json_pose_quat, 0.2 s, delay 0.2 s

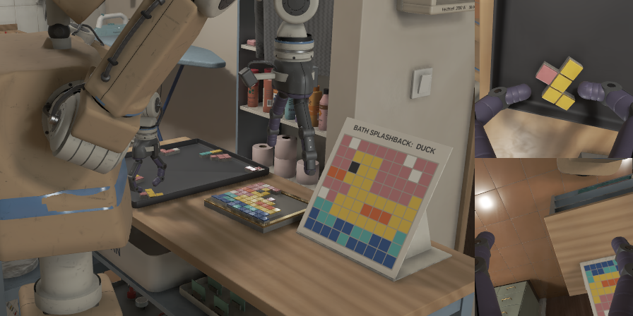R 336 -268 358, 0 0 -100, 0 100 0, 126, tips 0 -74 146, 0 74 147. L 264 480 26, 0 0 -100, 81 59 0, 46, tips 0 32 130, 0 -31 131. Base. Camera -92 -1208 688, 32 89 -32, 94 -34 1
{"right": {"position": [0.336, -0.268, 0.358], "rotation": [0.001, 0.000, -1.000, 0.000], "gripper": 0.126, "thumb": [0.000, -0.074, 0.146], "index": [0.000, 0.074, 0.147]}, "left": {"position": [0.264, 0.480, 0.026], "rotation": [0.000, 0.452, 0.892, 0.001], "gripper": 0.046, "thumb": [0.000, 0.032, 0.130], "index": [0.000, -0.031, 0.131]}, "base": [0.000, 0.000, 0.000]}

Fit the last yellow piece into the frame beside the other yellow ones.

{"right": {"position": [0.335, -0.268, 0.358]}, "left": {"position": [0.264, 0.479, 0.021], "rotation": [-0.001, 0.692, 0.722, -0.001]}}
